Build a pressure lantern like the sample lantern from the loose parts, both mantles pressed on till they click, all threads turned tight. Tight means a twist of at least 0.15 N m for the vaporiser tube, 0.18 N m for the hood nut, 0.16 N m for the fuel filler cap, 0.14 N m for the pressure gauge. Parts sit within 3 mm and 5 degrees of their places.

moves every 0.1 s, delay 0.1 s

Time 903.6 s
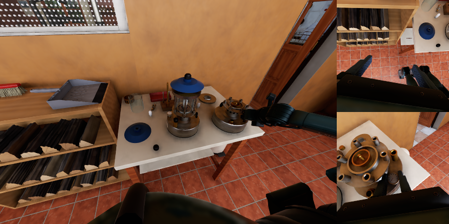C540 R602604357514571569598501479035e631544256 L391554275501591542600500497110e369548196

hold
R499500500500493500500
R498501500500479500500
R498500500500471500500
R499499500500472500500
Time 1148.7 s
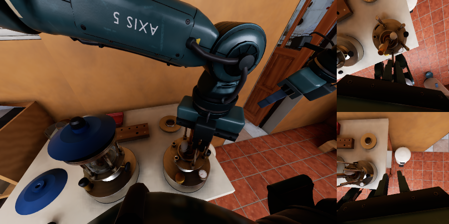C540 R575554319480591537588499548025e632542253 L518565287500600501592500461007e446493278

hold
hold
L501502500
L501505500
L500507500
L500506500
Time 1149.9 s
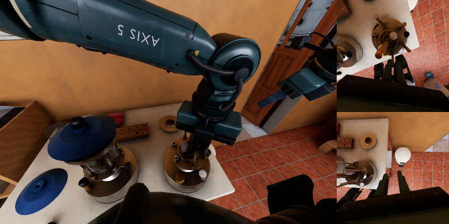C540 R575554319480591537588499548025e632542253 L518568287500600501592500461016e447494278

hold
L500500500
hold
hold
hold
L500490500500500500503
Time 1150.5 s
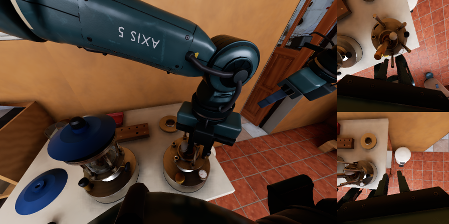C540 R575554319480591537588499548025e632542253 L518568287500600501592500461025e447494278

L498481501
L489476507500501500500
L479478514
L467489521499501500500
L459503525499502500500
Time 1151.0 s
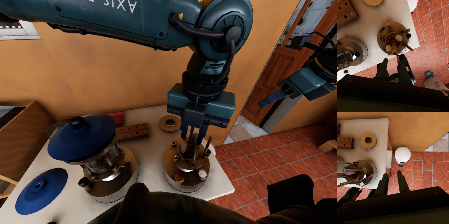C540 R575554319480591537588499548025e632542253 L510558293501600501592500460028e438492277

L456511528500502500500
L456513528500502500500
L456513527500502500500
L456512527500502501500
L455512528500502501500
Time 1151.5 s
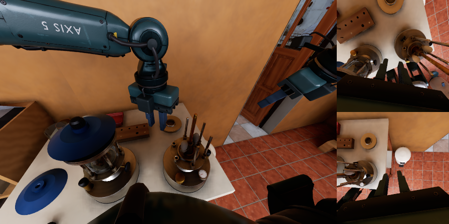C540 R575554319480591537588499548025e632542253 L486565307501600500590499456028e418500278

L456512528
L456513528501502500500e475512495
L456514527
L456514527500502501500
L456516527500502501500
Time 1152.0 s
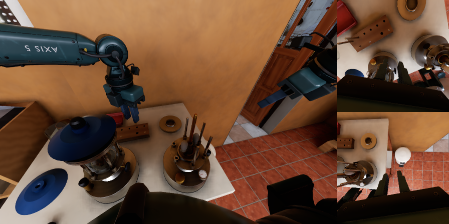C540 R575554319480591537588499548025e632542253 L463572322501600500588499453028e405508276

L457517526500502500500
L458519526500502500500
L458521526
L459522525500502501500
L461522524
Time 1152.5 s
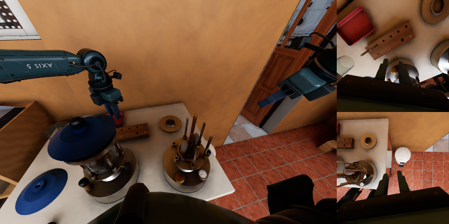C540 R575554319480591537588499548025e632542253 L440582336501600499587499450028e398518276

L464521522501502501500
L472516517
L481511512
L490506506
L497502502500500500500
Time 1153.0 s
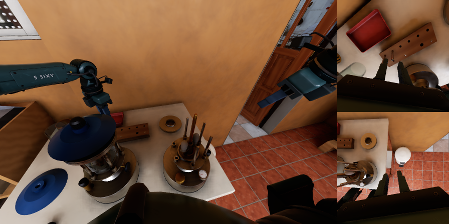C540 R575554319480591537588499548025e632542253 L427590344500600500586500448028e396524277

hold
hold
hold
L502507501
L503513501500501501500
L503517500e503504503
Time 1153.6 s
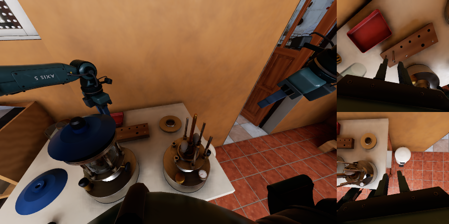C540 R575554319480591537588499548025e632542253 L427592344500600500586500448028e397525278

L502515500e502503502
L500509500
hold
hold
hold
